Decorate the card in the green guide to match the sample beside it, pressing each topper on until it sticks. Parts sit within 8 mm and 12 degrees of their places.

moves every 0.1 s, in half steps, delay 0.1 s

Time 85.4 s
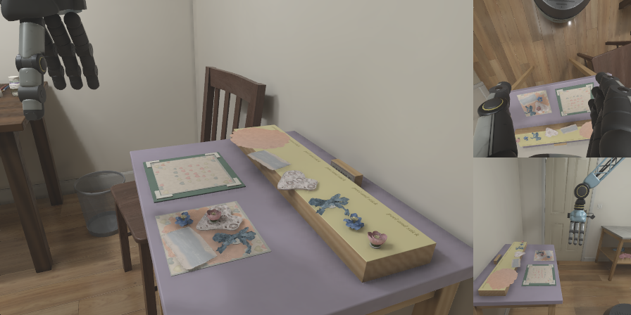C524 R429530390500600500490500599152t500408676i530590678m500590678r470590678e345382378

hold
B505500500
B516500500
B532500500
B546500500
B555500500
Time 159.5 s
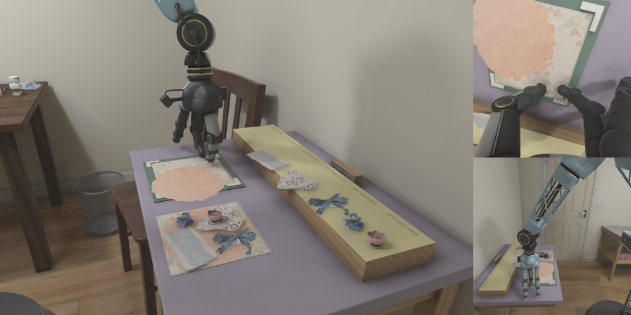C524 R483582448506599490450512585020t500477676i530623659m500521678r470625657e406424460

R502494500
R501486496t500498500m500502500
R499474484507506503500t500495500m500506500
R496466468511512506500t500491500m500509500
R494466446518518509500t500492500m500508500e520464427
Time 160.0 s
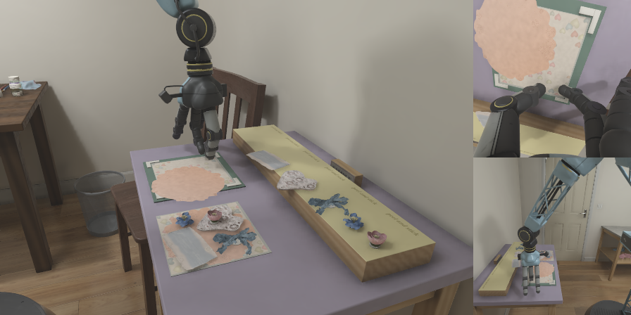C524 R483578445504600493453508588029t500473676i530623659m500525678r470625657e406419454

R490474429520520510500
R490482416522522510500
R489488412524522510500
R489494414526522509500e535484387
R489498414526522509500
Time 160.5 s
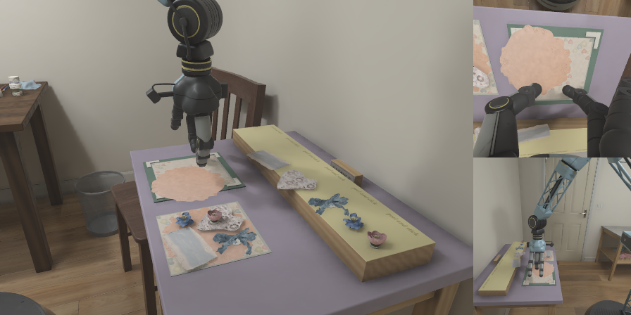C524 R480573425497599513471486595039t500468676i530623659m500530678r470625657e414412428

R488506415524522508500
R488510417524520506500
R490516427521518504500
R491522441517514503500e524518424
R493526463511508502500
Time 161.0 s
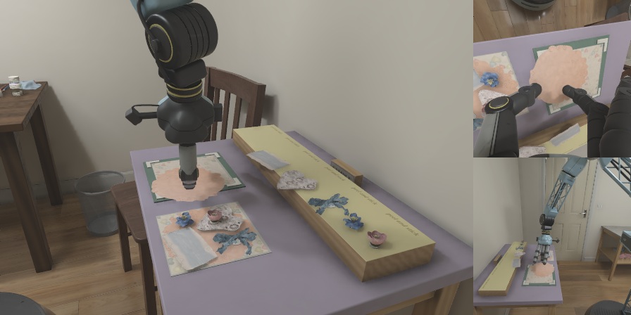C524 R478576406496594533488467594039t500468676i530623659m500530678r470625657e421413402

R496526480
R498520492
R499514496
R500506500
hold
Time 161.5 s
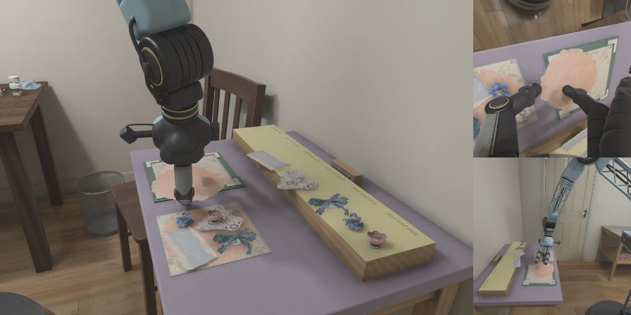C524 R477581403496594535489465593039t500468676i530623659m500530678r470625657e424416399

hold
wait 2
R503502504
R505504505
R503504507
R502502508
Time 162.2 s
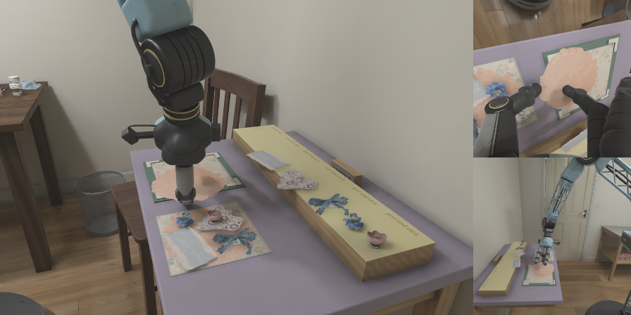C524 R478582404496594534489465593039t500468676i530623659m500530678r470625657e425417399

R500500508
R498500509
R498500509
R498500511
R500500510
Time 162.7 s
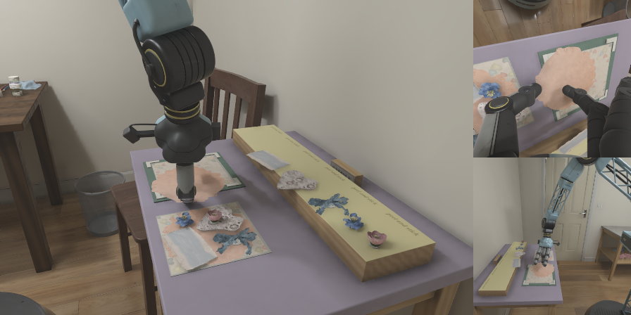C524 R477582406496594534489465593040t500467676i530623659m500530678r470625657e424417400

R502500512500496500500
R505502513t500501500
R505502513500494500500
R505502513t500503500
Rt500505500
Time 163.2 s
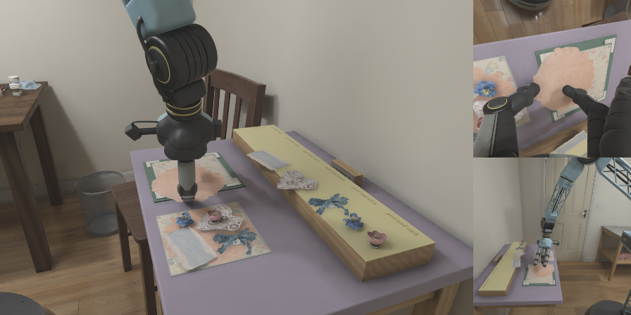C524 R477581408495594533487467593044t500463676i530623659m500530678r470625657e424417402

R504504509
Rt500507499
Rt500508499
Rt500509499
Rt500510499
Rt500510498
Rt500511498
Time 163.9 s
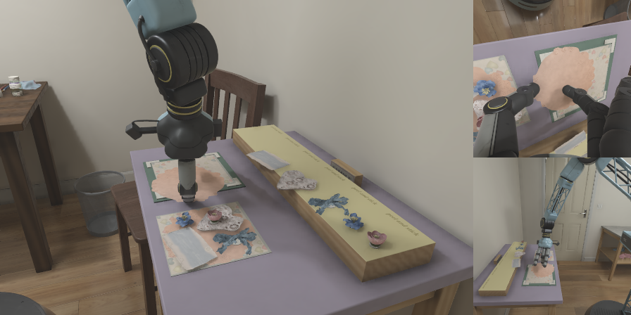C524 R478581408495594532487467594043t500464677i530623659m500530678r470625657e424417403

R500504502504500499500t500511498
R499502496t500512498
R498500492504500499500e502500487
R499498494504500499500t500510498e500500492
R499498496t500508498
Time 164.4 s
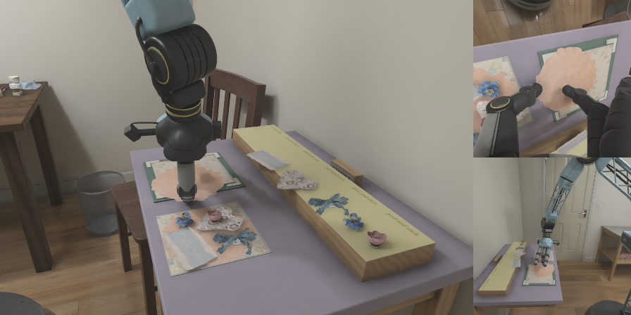C524 R477581406495594534488466593035t500472675i530623659m500530678r470625657e424417402

R501498494t500504498
Rt500500499
R500500498t500498500
Rt500496501
Rt500495501
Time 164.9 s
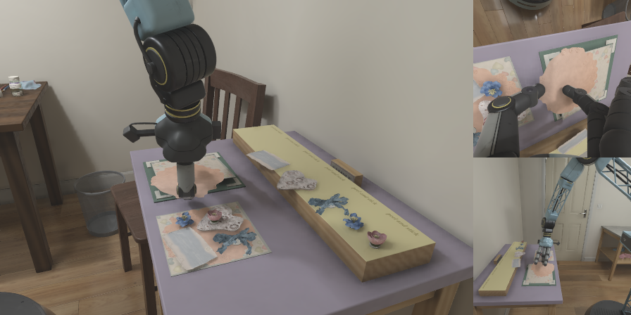C524 R477581405495594534488465593033t500474674i530623659m500530678r470625657e424417401

Rt500495501
Rt500495501
hold
Rt500497501
hold
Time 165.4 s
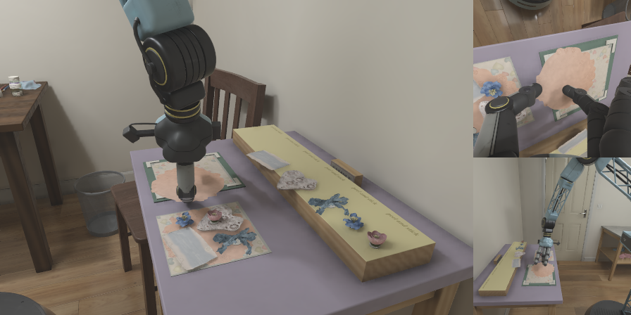C524 R477581405495594534488465593039t500468676i530623659m500530678r470625657e424417400

hold
R500498498
R501496496
R501496494
R501496494
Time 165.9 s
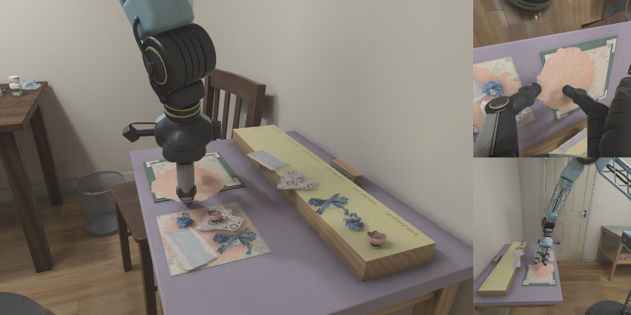C524 R478581405495594534488465593040t500467676i530623659m500530678r470625657e424416400

hold
hold
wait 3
R498504502500502500500
R498508502500504500500
R499508504
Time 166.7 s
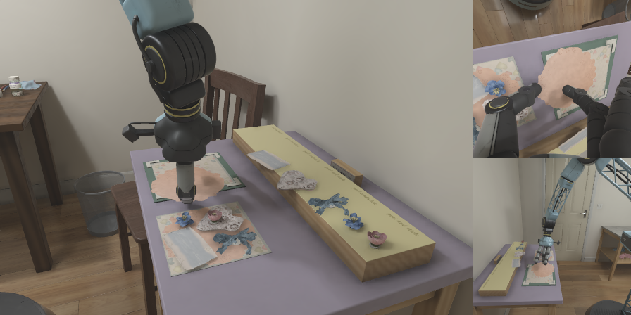C524 R477581404496594534489465593040t500467676i530623659m500530678r470625657e424417400

R499504504
R499502506
R497502507
R497500507
R499500506t500500499
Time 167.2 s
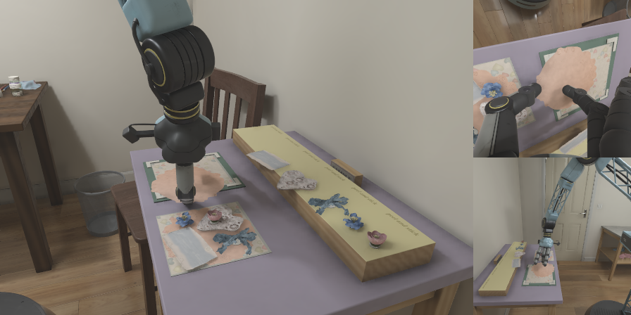C524 R477582405496594534490466593040t500467676i530623659m500530678r470625657e424417400

R499498504
R500496502
R500494502
R500494502t500500501
R498492502
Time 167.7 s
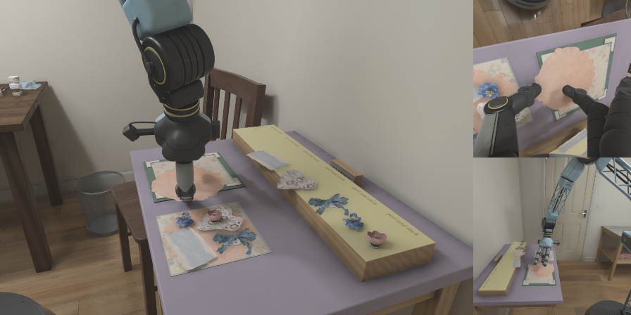C524 R477581406496594534490466593040t500467675i530623659m500530678r470625657e424416401

R498492502t500501501
R499492504
R499492504t500502500
hold
Rt500503499
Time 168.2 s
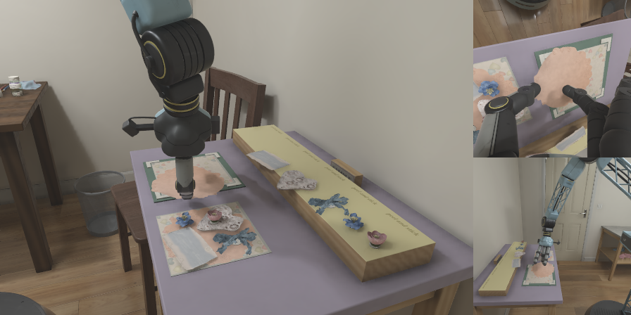C524 R477579407496594534490466593041t500466677i530623659m500530678r470625657e422414401

hold
Rt500504499
hold
hold
R500498502
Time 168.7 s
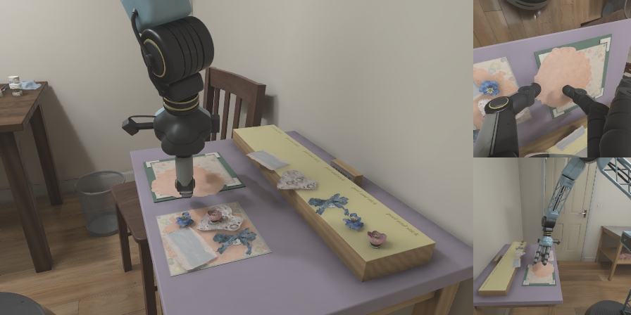C524 R477579407496594534490466593041t500466676i530623659m500530678r470625657e422414401

R500496502
R500494502t500504499
R500494500
hold
hold
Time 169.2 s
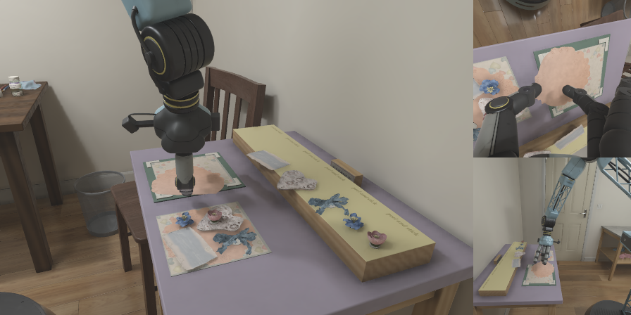C524 R477577407496594534490466593039t500468676i530623659m500530678r470625657e422414401

Rt500501499
hold
hold
R500498500
Rt500500501
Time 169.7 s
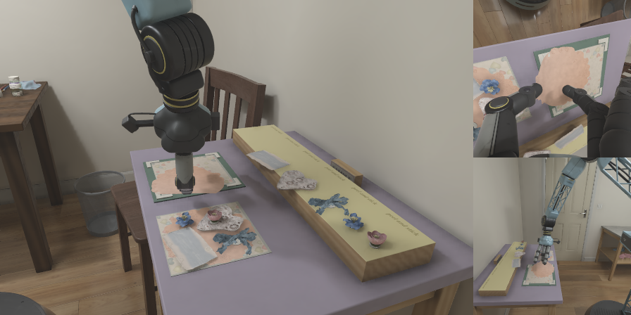C524 R477577407496594534490466593038t500469675i530623659m500530678r470625657e422414401

R500496498t500499501
hold
hold
Rt500499500
hold
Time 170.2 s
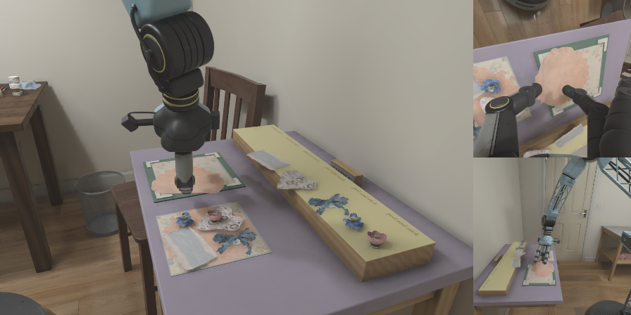C524 R477577407496594534490465593039t500468676i530623659m500530678r470625657e422413401

R500498500t500499500
Rt500499500
hold
Rt500499500
hold
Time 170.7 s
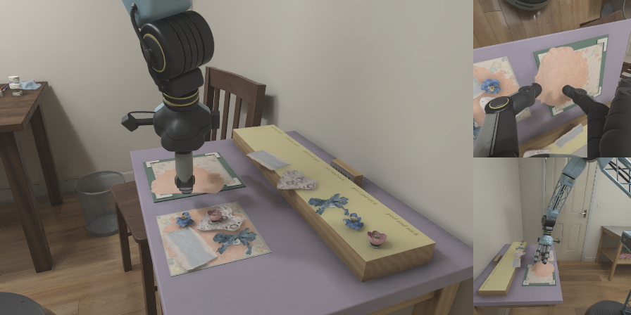C524 R477577407496594534490465593039t500468676i530623659m500530678r470625657e421413401

hold
R500506498
R501512496
R501516496t500499501e508512500
R501516496e509512502
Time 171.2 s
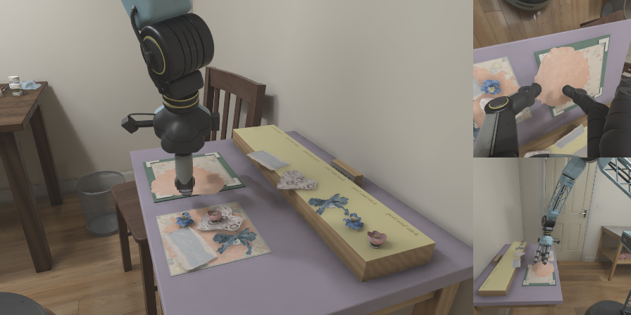C524 R477578406496594534490465593040t500467676i530623659m500530678r470625657e423415401

R499514496
R499512494
R500508492t500499500
R500504492
R502500489
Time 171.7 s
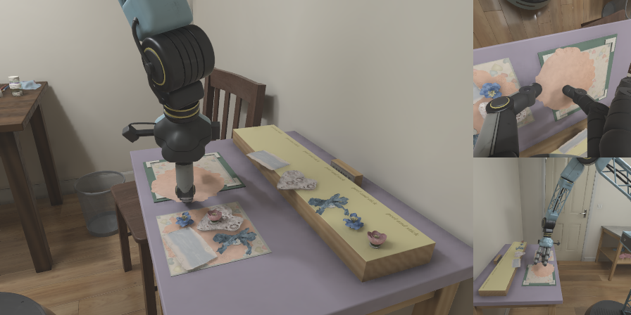C524 R477582405496594535490465593038t500469676i530623659m500530678r470625657e424417400

R502500489
Rt500499500
hold
hold
hold
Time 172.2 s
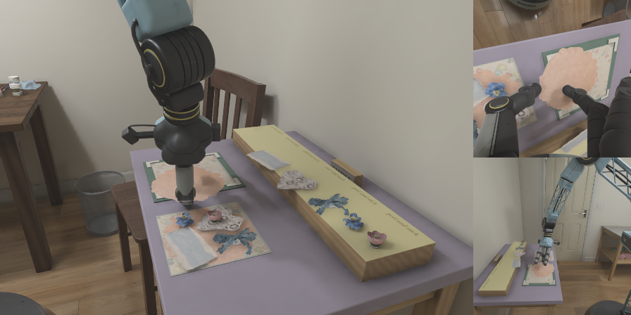C524 R478582404496594534490465593040t500467676i530623659m500530678r470625657e424417399

hold
R500494498
R500486498t500502500i500502498m500498500
R498474511491500498500t500505500m500495500
R497468529483500497500m500495500
R497470556475500499500t500505500i500502498m500495500e465468582
R499480569471500497500t500505500m500495500e465474590
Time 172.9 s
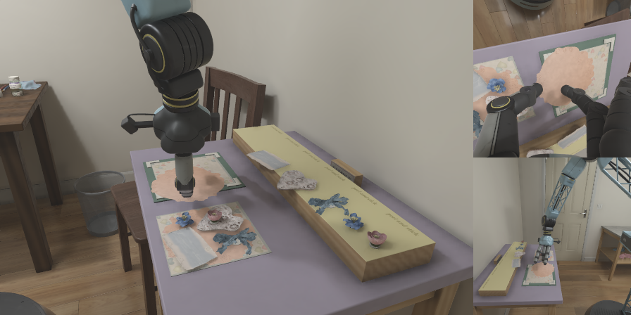C524 R477576407497596527489473596032t500471676i530622659m500526678r470625657e419411409

R498492576469500496500t500505500m500495500e466486596
R496500576469500496500t500503499i500502498m500496499r500499501e467498602
R494506576469500498500t500501500i500503497m500499500r500500501e470510610
R496510574469500498500t500501500i500503497m500498500e471520614
R497516568471500497500m500500501e474526607
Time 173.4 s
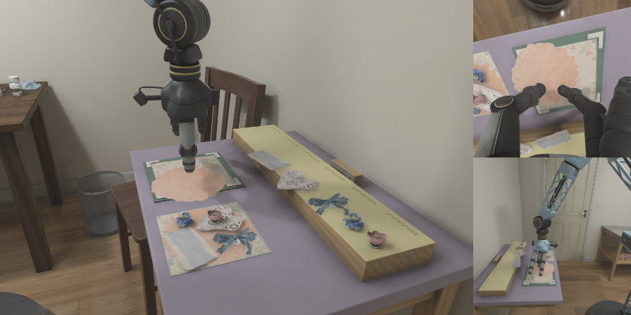C524 R476575426499600501489499599022t500476676i530621660m500521678r470625657e411411435

R499522559477498496500t500501500i500503497m500498500
R498526541485498497500t500501500i500505496m500500499r500501499
R498524523m500500499
R498516511i500504496m500501500
Ri500501499
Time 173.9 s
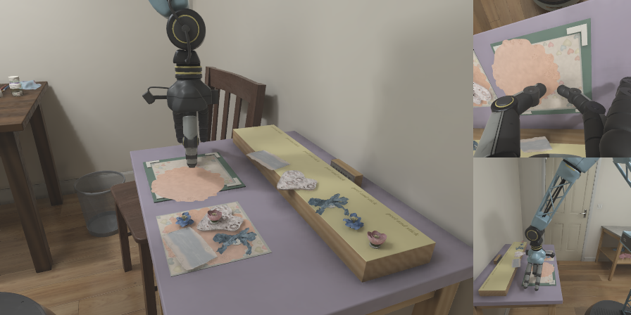C524 R476581438502599486489514598020t500477676i530624657m500520677r470623658e408418450

hold
hold
hold
R500504500
R498508502
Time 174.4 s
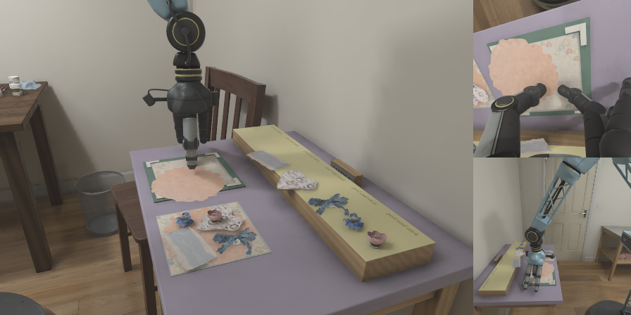C524 R476582438502599487489513598021t500477676i530625657m500521678r470623658e408418450

R498508502500502500500
R498506500
R500504500
hold
hold
hold
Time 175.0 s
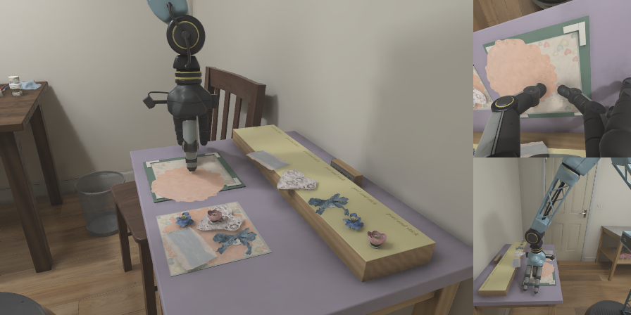C524 R476583438502599487489513599020t500477676i530625657m500520678r470623658e409419451

hold
R501502494m500500501
R500502492
R500502488
R500502488
R502502487
R502502487
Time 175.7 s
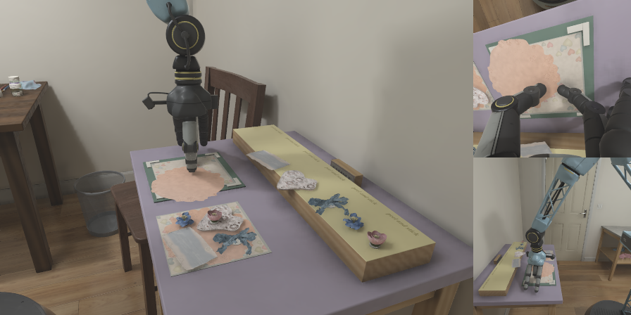C524 R476583436502599487489513599020t500477676i530625657m500520678r470623658e409418449

R500500488
R500500488
R502502487
R502502489m500495499
R500502490m500493498
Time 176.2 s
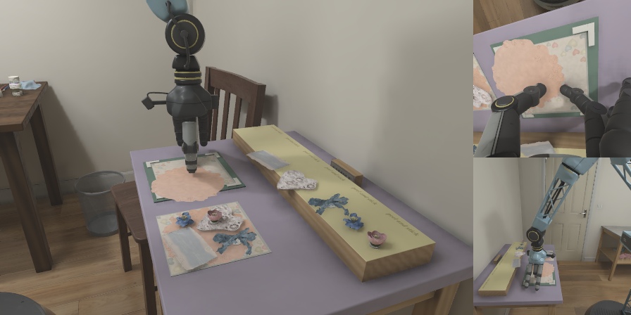C524 R476582434502599487489513599026t500477676i530625657m500526680r470623658e410418447

R500504492498500500500m500491497
Rm500489497
Rm500487497
Rm500486496
R501502494m500485496
Rm500484496
Rm500484495
R500502492m500483495
R500502490m500482494
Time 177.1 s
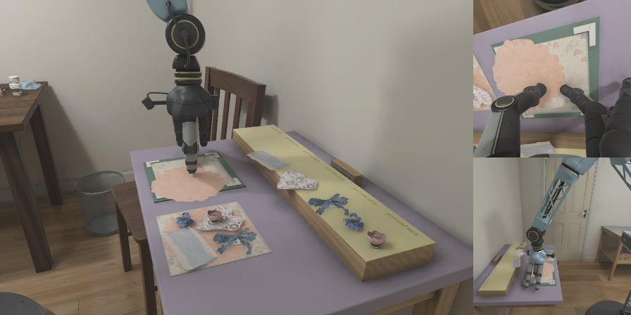C524 R476582434502599487489513599025t500477676i530625657m500525679r470623658e410418447

R502502487
Rm500481494
Rm500480493
Rm500479493
Rm500478492
Rm500477492
Rm500476491
Rm500475491
hold
Rm500474490
R501500485m500473490
R501500484
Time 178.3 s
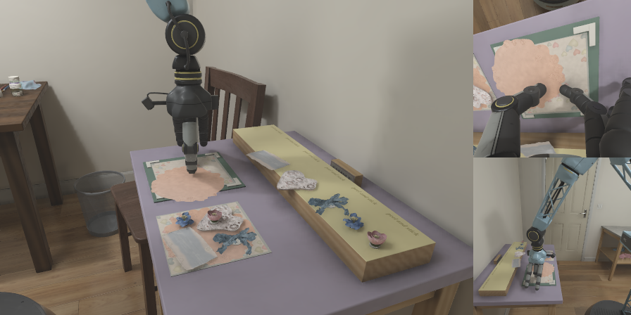C524 R476582434502599488489512599025t500477676i530625657m500525679r470623658e410417447

Rm500472489
Rm500471488
Rm500470488
Rm500470487
Rm500469487
Rm500468486
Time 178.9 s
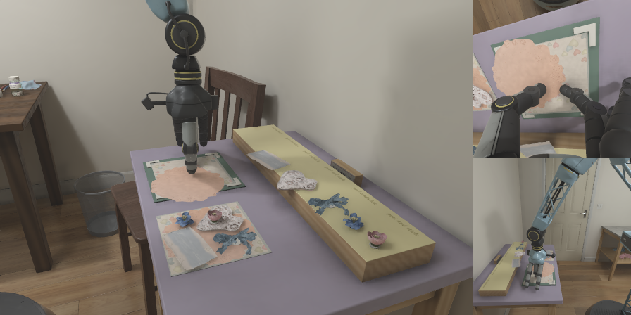C524 R476582434502599488489512599025t500477676i530625657m500525679r470623658e410417446

hold
R503500483m500467485
Rm500466485
R502500481
R502500479m500465484
Rm500464483
hold
Rm500463482
Rm500462482
Rm500461481
hold
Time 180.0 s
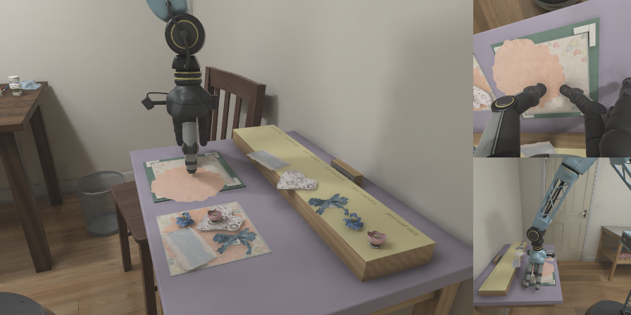C524 R476582434502599488489512599025t500477676i530625657m500525679r470623658e410417446

Rm500460480
hold
Rm500459479
R502502481
R503504483m500458478
R501504485m500458478
R501504485m500458478
Rm500459478
hold
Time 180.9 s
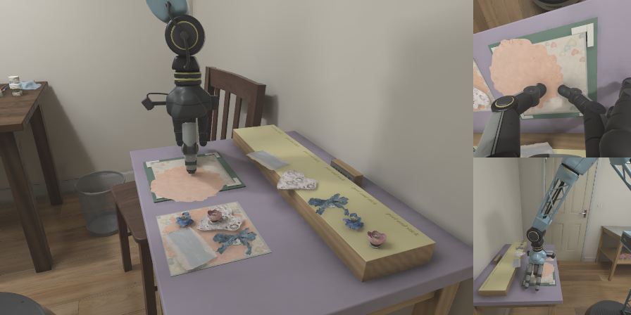C524 R476583435502599488489512599020t500477676i530625657m500520678r470623658e410418446

Rm500461479
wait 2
R503502483
R503504485
R503504485
R503504485m500463480
Rm500465481
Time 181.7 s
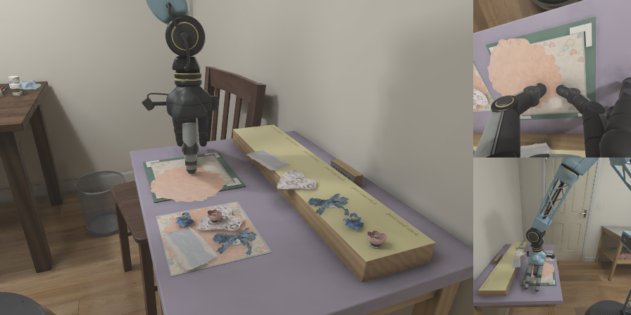C524 R476583436501599488489512599017t500477676i530625657m500517677r470623658e410418447

hold
Rm500467482
Rm500468483
hold
Rm500469484
hold
Rm500470485
R502502481m500471486
R500502482m500472486
R499502482
Rm500473487
hold
Rm500474488
Rm500475488
Rm500475489
Rm500476489
Rm500477490
hold
Rm500478490
R497502482
Rm500479491
R495504483
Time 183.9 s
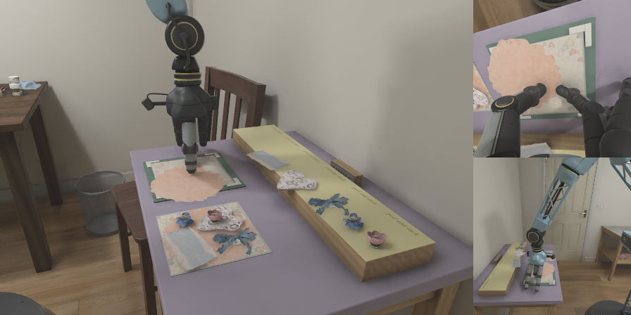C524 R476583436502599488489512599018t500477676i530625657m500518677r470623658e410418447

Rm500479491
R495504485
Rm500480491
Rm500480492
hold
Rm500481492
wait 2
R493504485m500482493
R491504485
hold
Rm500482493
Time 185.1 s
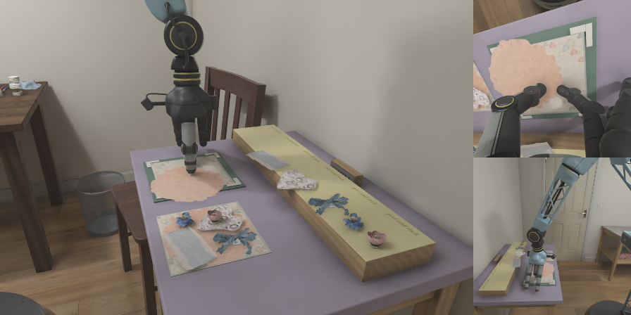C524 R475583435503599488490512599019t500477676i530625657m500519678r470623658e410417447

hold
Rm500483493
Rm500483494
hold
Rm500483494
Rm500484494
hold
R491504483
R490504482
hold
R489504484
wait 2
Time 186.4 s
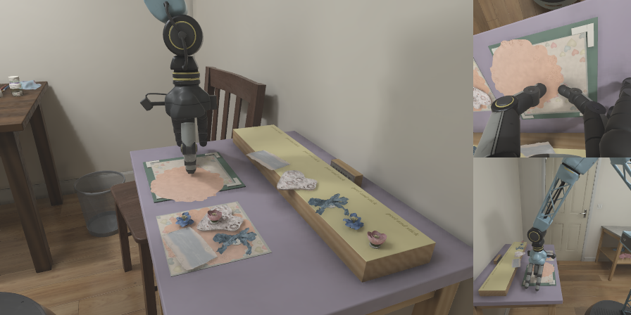C524 R475583435503599488490512599022t500477676i530625657m500522678r470623658e410417447

hold
R489506484
R486504482m500481493
hold
R487506484m500480493
Rm500479493
hold
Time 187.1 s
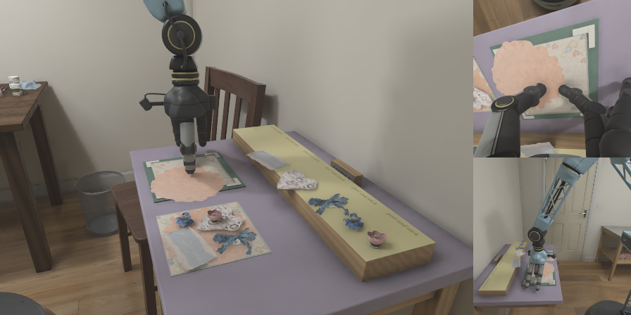C524 R475583434503599488490512599022t500477676i530625657m500522678r470623658e410417446

Rm500479492
Rm500479492
Rm500479492
Rm500478492
hold
R491504485
R489504484
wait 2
Rm500503501
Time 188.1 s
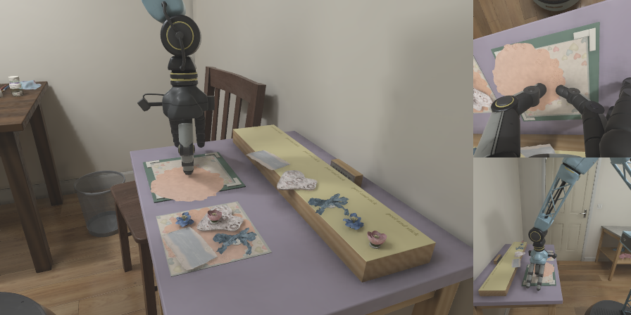C524 R473583432502599487490513599005t500477676i530625657m500505672r470623658e410417446

R500500502m500515506
Rm500517506
Rm500511504
Rm500508502
Rm500508502
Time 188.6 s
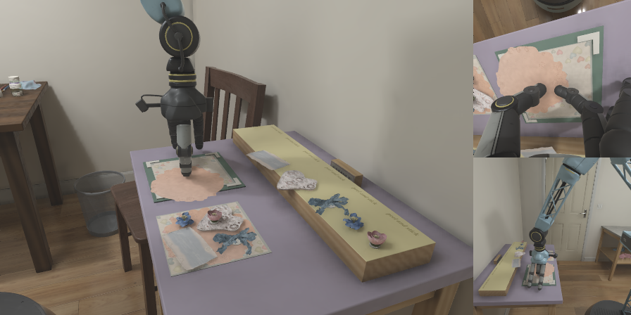C524 R473583432502599486489514598016t500477676i530625657m500516676r470623658e410417447

Rm500508503
R500498500m500508503
R500494500m500508503
R500490500m500508503
R500488500
Rm500499500
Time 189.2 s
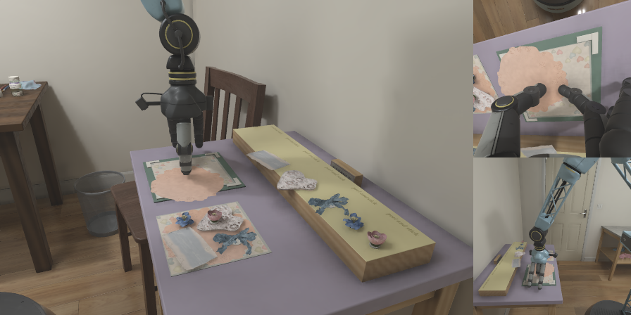C524 R473582432502599486489514598024t500477676i530625657m500524680r470623658e409416447

Rm500496499
Rm500496498
Rm500497499
hold
hold
R502488487508500500500t500497500m500504500
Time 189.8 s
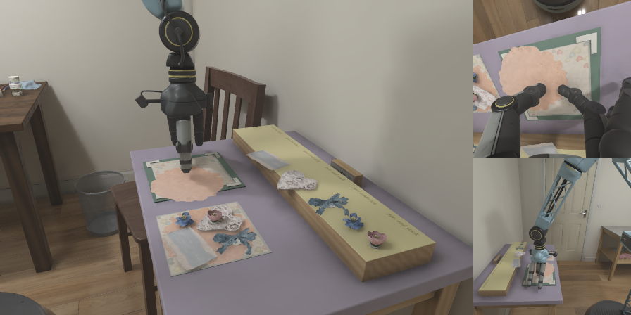C524 R473581432502599486489514598021t500477676i530625657m500521678r470623658e409415447

R503478473517500503500t500493500m500507500e513470428
R505474452525500503500t500491500m500509500e520468402
R504480446529500504500e524472391
R505486440531500504500e525482387
R506488438531500502500e524490391
